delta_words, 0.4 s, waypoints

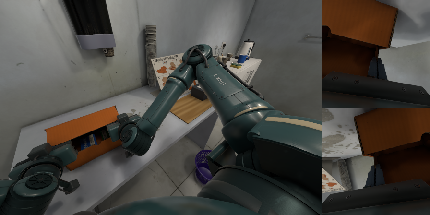R -177 317 333, -54 34 77, -82 -3 -57, 2. L -349 317 211, -56 34 76, -80 2 -60, 2. Base. Head -35 37. Camera 436, 0 61 79, 100 0 0

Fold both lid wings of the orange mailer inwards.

R right 1 down 1 away 1 tipaway 0 close 2 L left 1 tipaway 0 open 14 B500500500
